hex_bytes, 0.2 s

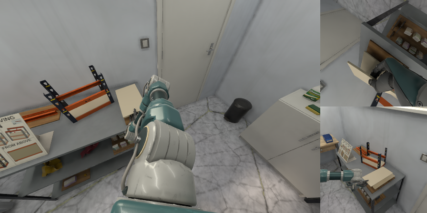R -188 614 522, -23 -30 93, 7 94 32, 1, tips 16 39 124, 20 54 124, 6 55 126, -12 53 121, -28 62 109. Base. Head -84 47. Camera 735, 0 74 68, 100 0 0

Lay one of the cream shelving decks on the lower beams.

83469087A811808817FFF800800800800800800800800800800800800800800800800800800800800
